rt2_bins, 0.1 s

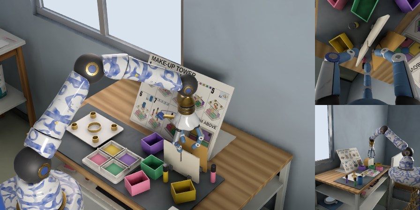R 491 -318 954, -1 0 -100, 96 -27 -1, 42, tips 0 -32 146, 24 14 146, -24 14 146. Base. Camera -797 -888 2119, 72 38 -58, 45 -89 -3

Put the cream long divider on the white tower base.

0 128 128 128 128 128 128 224 128 130 128 130 129 129 126 129 129 128 128 128
